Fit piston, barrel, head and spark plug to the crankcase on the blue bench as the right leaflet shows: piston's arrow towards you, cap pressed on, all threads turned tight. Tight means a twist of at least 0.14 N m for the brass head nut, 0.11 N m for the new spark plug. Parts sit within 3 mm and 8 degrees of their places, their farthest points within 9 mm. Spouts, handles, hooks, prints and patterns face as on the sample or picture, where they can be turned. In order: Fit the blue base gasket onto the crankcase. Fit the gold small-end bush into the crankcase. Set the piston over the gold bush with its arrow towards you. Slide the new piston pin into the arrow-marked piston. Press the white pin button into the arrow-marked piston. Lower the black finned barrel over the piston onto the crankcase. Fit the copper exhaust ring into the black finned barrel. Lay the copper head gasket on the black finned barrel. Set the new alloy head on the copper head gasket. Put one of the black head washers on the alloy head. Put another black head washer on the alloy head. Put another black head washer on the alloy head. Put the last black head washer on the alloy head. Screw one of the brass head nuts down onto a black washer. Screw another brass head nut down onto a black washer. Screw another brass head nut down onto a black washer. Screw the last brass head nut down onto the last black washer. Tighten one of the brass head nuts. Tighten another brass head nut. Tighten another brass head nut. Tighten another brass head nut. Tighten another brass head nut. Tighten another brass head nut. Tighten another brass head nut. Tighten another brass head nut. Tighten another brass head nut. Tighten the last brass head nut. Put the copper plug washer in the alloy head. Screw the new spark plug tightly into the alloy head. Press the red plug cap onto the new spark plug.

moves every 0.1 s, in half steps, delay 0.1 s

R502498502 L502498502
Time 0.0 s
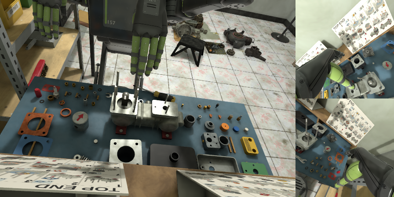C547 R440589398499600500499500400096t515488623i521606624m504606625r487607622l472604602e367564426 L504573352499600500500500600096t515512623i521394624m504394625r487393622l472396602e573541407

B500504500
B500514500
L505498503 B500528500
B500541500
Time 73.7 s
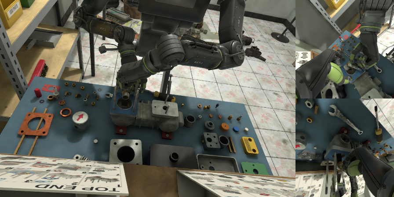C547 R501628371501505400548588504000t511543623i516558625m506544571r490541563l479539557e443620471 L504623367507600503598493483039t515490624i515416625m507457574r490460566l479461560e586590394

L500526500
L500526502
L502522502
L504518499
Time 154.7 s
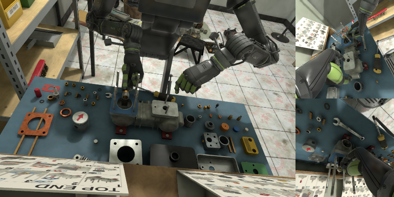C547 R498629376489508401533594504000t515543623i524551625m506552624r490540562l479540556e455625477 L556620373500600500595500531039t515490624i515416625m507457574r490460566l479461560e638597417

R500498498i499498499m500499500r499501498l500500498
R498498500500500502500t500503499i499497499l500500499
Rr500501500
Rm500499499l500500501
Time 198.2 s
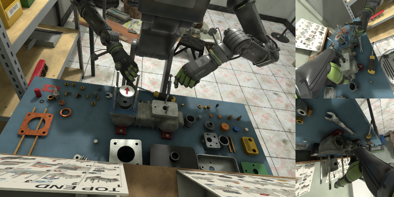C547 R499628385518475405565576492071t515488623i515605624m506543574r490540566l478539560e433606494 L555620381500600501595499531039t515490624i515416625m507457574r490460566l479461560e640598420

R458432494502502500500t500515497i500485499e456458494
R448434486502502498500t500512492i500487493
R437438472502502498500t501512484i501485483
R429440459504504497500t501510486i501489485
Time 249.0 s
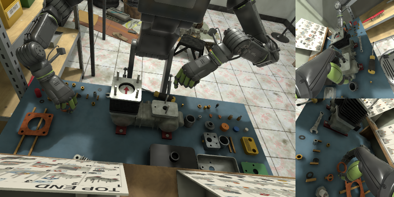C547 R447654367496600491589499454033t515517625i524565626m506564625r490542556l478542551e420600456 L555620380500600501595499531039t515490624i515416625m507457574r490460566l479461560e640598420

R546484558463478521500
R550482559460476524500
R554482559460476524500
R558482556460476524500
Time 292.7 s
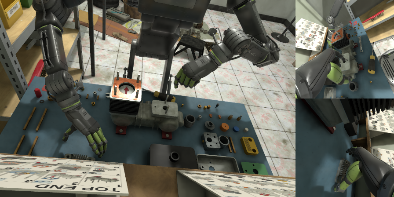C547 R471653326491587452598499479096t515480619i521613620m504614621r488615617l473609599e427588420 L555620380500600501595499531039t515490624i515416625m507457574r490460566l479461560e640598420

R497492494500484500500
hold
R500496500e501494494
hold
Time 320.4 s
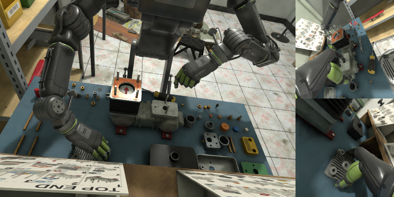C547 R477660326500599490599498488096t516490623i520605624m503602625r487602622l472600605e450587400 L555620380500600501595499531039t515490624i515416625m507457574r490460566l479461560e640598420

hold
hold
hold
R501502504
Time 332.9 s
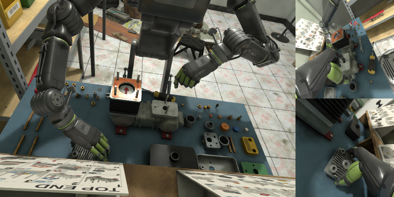C547 R476656326500599486599499487096t517494624i521608621m503606624r486605620l463621588e444586403 L555620380500600501595499531039t515490624i515416625m507457574r490460566l479461560e640598420

hold
hold
R502492500
hold
hold
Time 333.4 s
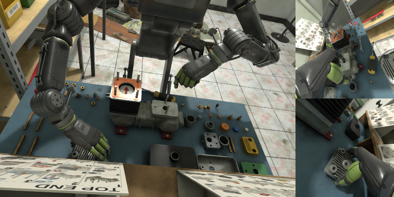C547 R476655325500599486599498487096t517494624i521608621m503606624r486605620l463622587e445585403 L555620380500600501595499531039t515490624i515416625m507457574r490460566l479461560e640598420

hold
R504470509500498500500
R509440515500496500500
R512416518498496500500
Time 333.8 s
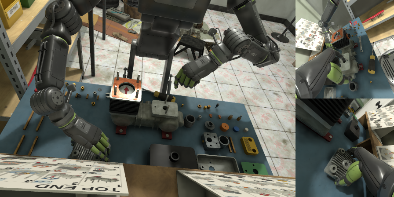C547 R477650326500599486599498488096t517494624i521608621m503606624r486605620l462622587e441583404 L555620380500600501595499531039t515490624i515416625m507457574r490460566l479461560e640598420

R512404522500496500500e458460512
R513396524500494500500e461454510
R515396524502494500500e471456506
R515396524502496500500e476460505
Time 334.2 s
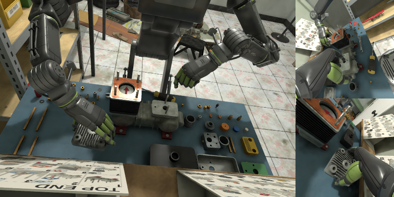C547 R479629331500599486600499493096t517494624i521608621m503606624r486605620l462622587e431574407 L555620380500600501595499531039t515490624i515416625m507457574r490460566l479461560e640598420

R515396524500496500500e480462504
R518398527500494500500e484460501
R523402532502494500500e486462503
R532416549502494500500e483470509
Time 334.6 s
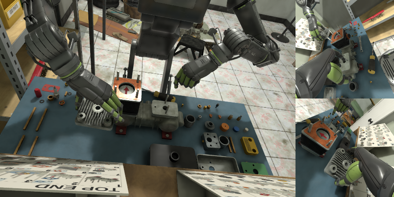C547 R482608337500599487600500496096t517494624i521607621m503606624r486605620l462622587e427566409 L555620380500600501595499531039t515490624i515416625m507457574r490460566l479461560e640598420

R541432563500494500500e481480516
R548456576500494500500e480488520
R551476584502494500500e480492522
R554488587502494500500e483496520
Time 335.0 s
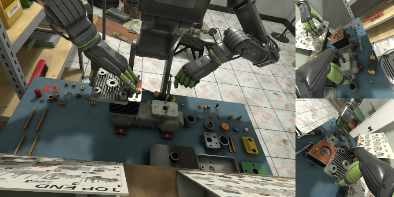C547 R492599353500599487600501501096t517494624i521607621m503606624r486605620l462622587e422562414 L555620380500600501595499531039t515490624i515416625m507457574r490460566l479461560e640597420

R551498582500494500500e487500517
R538516558
R523528534502498500500
R509522517
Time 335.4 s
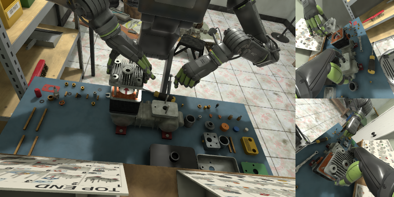C547 R500602366499599487600501504096t517494624i521607621m503606624r486605620l462622587e419564417 L555620381500600501595499531039t515490624i515416625m507457574r490460566l479461560e640598420

hold
hold
hold
R500502502
R502510502
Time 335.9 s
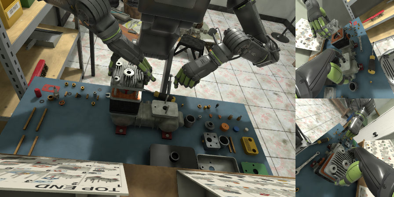C547 R500604367500599488600501504096t517494624i521607621m503606624r486605620l462622587e419564417 L555620380500600501595499531039t515490624i515416625m507457574r490460566l479461560e640598420

R502514502
R500512502498500498500
R500506502
hold
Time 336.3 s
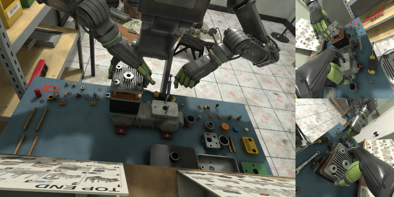C547 R500608367500599487600500504096t517494624i521607621m503606624r486605620l462622587e419566418 L555620380500600501595499531039t515490624i515416625m507457574r490460566l479461560e640598420

hold
hold
R502504502
R501516504
R501522504
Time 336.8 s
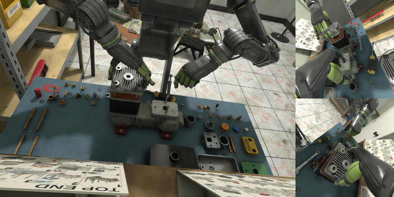C547 R500609367500599487600500504096t517494624i521607621m503606624r486605620l462622587e419567418 L555620380500600501595499531039t515490624i515416625m507457574r490460566l479461560e640598420

R500520502
R500518502
R500514502
R501506504
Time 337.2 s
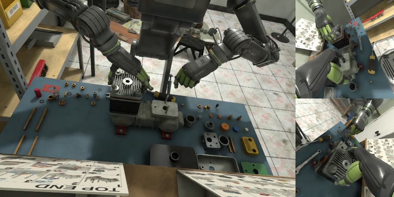C547 R500615367500599487600500504096t517494624i521607621m503606624r486605620l462622587e419569418 L555620380500600501595499531039t515490624i515416625m507457574r490460566l479461560e640598420

hold
hold
hold
R500500502t495516500i501488503m501486501r501486502l499502498
R500500502500500500500t498505500i500496501m500495500r500495501l500500499
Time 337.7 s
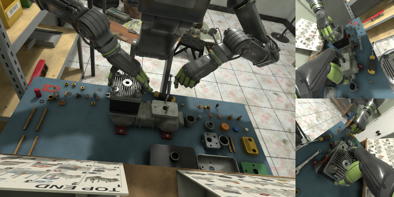C547 R500615367500599487600501504096t517494624i521607621m503606624r486605620l462622587e419569418 L555620380500600501595499531039t515490624i515416625m507457574r490460566l479461560e640598420

Rt500499500i500501499m500501500r500501500l500500499
Rt500497500i500503498m500503500r500503500l499502498
Rt500496500i500505497m500505499r500504500
Rt499487495i500515491m500509496r501511496l503502499
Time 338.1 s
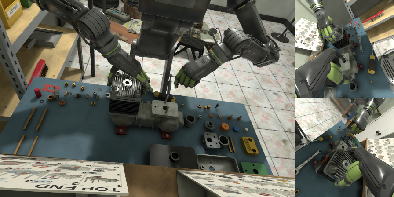C547 R500615367500599487600501504096t517489623i521610619m503608624r486608620l461624584e420569418 L555620380500600501595499531039t515490624i515416625m507457574r490460566l479461560e640598420

Rt498487493i500512493m501506497r501507496l506501500
Rt498492495i500505498m501502498r501504498l506500500
R502494502t499499499i500497503l505498502
R502476502t500502501i500493505m500499500r500499500l504496505
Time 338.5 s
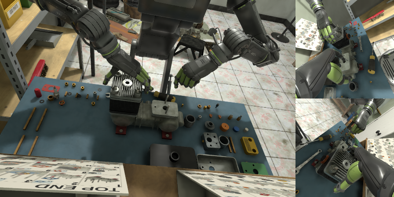C547 R500616367500599487600501504096t516477617i521622613m504615621r487615617l467625584e420569418 L555620380500600501595499531039t515490624i515416625m507457574r490460566l479461560e640598420

R502454502t500503501i500492505r500499500
R500446502i500495504l501495505
R500450502l501492508
R500470502l501493507e501482494
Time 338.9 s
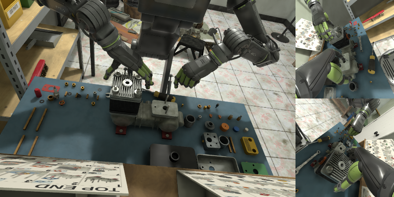C547 R500608367500599487600501504096t515480618i521614619m504614621r487615617l471620589e419567418 L555620380500600501595499531039t515490624i515416625m507457574r490460566l479461560e640598420

R502488502l501494505
hold
hold
hold
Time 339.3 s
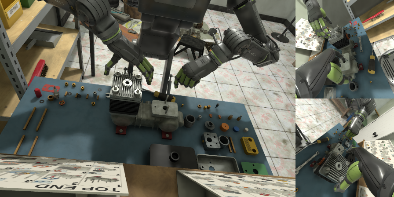C547 R500604367500599487600501504096t515480618i521613620m504614621r487615617l472612597e419564417 L555620380500600501595499531039t515490624i515416625m507457574r490460566l479461560e640598420

hold
R500500502
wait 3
Rm500499501
Rt500501502i499498502m500481501r500491503l500498501
Rt500504503i497495503m500451490r500464501l501479510
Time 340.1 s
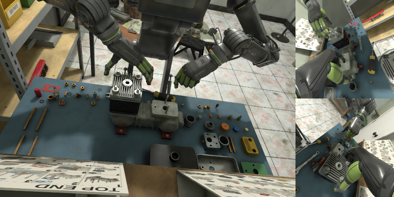C547 R500605367500599487600501504096t515480618i521614620m504613621r487614617l472611597e419564417 L555620380500600501595499531039t515490624i515416625m507457574r490460566l479461560e640598420

Rt500507504i495493503m501440468r501435478l504446504
Ri496494502m502455456r502440453l507433475
Rt500504502m501480471r505468455l506455453
Rm501495488r502492476l503486465
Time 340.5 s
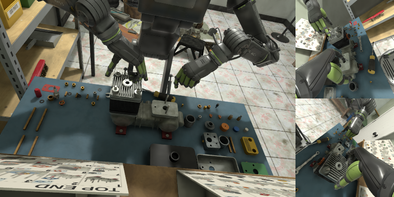C547 R500605367500599487600501504075t515486623i516607623m505546584r490542584l477543587e419564417 L555620380500600501595499531039t515490624i515416625m507457574r490460566l479461560e640598420

R501498504m501499494l500500485
Rr500500495l500500495
R500498502r500501495
hold
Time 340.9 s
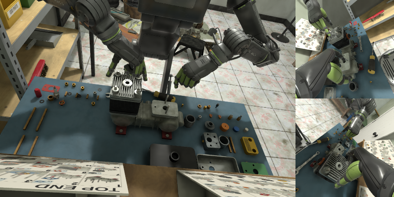C547 R500605367500599487600501504072t515488623i515606623m506544576r490540570l478539561e419564417 L555620380500600501595499531039t515490624i515416625m507457574r490460566l479461560e640598420

hold
hold
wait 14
R488498492500512500500t500503501i500494502
R473498485500526498500t500512501i500482498
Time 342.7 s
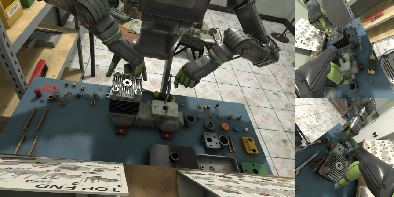C547 R499605366500599487600501503072t515488623i515606624m506544575r490541566l478539559e419564417 L555620380500600501595499531039t515490624i515416625m507457574r490460566l479461560e640598420

R459498488501540496500
R450498496501548496500t500511500i500488492
R448498516502554498500t500509496i501488485
R450498536500556498500t500511489i501489487
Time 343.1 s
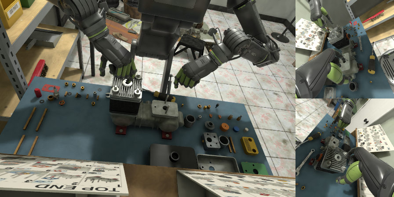C547 R488605365498599489594498466044t515504624i516581616m506544575r490541566l478539559e412562428 L555620380500600501595499531039t515490624i515416625m507457574r490460566l479461560e640598420

R453498552499556496500t501512483i501490492
R457500559501556496500t501510486i501492498
R459506561501556496500t501511493
R462514554502556498500t500509498
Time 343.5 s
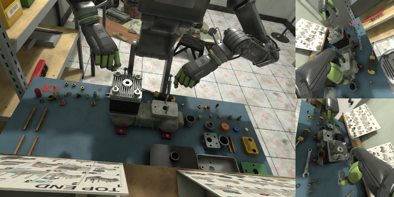C547 R478606377496599490571496430023t517519607i517570608m506544575r490541566l478539559e405557447 L555620381500600501595499531039t515490624i515416625m507457574r490460566l479461560e640598420

R465526538504556497500t500507498i501491497m500500498r500500499l501500499
R467538519503558495500t500499500i500499500m500500499r499500500l501500500
R471554506501558496500t500499500
R474568503502558498500t500501500m500500501l500500501
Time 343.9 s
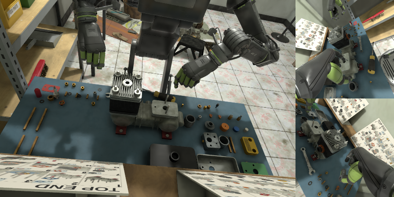C547 R470614381495600494535496406017t517523606i517567607m506544574r490540566l479539559e404556454 L555620380500600501595499531039t515490624i515416625m507457574r490460566l479461560e640598420

R487578509502556498500
R500582518499556496500
R510580531499558496500e517556454
R514572540500558498500e520564455
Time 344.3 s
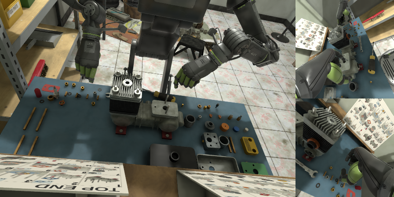C547 R468630384497600496498496400016t517525606i517568608m506544574r490540566l479539560e405563449 L555620380500600501595499531039t515490624i515416625m507457574r490460566l479461560e640598420

R513562546500558498500e523568463
R510556553501558496500
R508550551502556498500
R503550548502556498500
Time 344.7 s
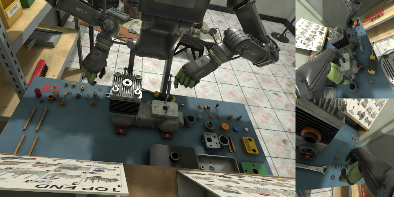C547 R470644394499600498455497411015t517525606i517568608m506544574r490540566l479539560e410577441 L555620380500600501595499531039t515490624i515416625m507457574r490460566l479461560e640598420

R503550536502550498500
R501552524502544498500
R501554514502532498500
R500550510500520500500
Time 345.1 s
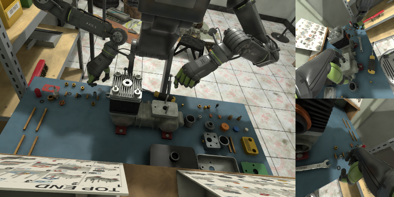C547 R471658401500600499425500434015t517525606i517568608m506544574r490540566l479539560e418592439 L555620380500600501595499531039t515490624i515416625m507457574r490460566l479461560e640598420

R501528506
R500506502500502500500
R500498502
hold
R500502502
